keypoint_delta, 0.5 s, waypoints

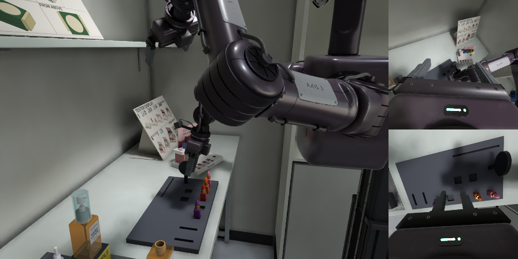R -16 418 885, -25 97 -1, 30 9 95, 35. L -72 16 772, -27 62 74, 78 -31 55, 110. Base. Camera 559, 0 29 96, 100 0 0

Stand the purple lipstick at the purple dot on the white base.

R513542398525508511516499514 L500500499500500500500500500 B500500500
